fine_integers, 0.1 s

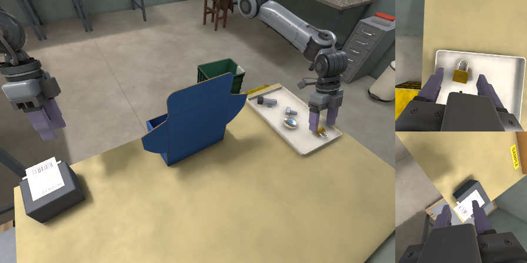R 657 -208 176, 33 8 -94, 94 2 34, 44. L 627 598 39, 38 14 -91, 23 -97 -5, 69. Base. Camera 1028 58 555, -63 14 -76, 17 98 4
65681,-20794,17611,20268,21015,4296,4440,62739,59763,3895,-29635,-3376,-6200,6948,0,0,0

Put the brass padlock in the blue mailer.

65787,-20743,17665,20264,21010,4313,4440,62869,59803,2292,-29595,-3370,-6265,5706,-3,12,-3
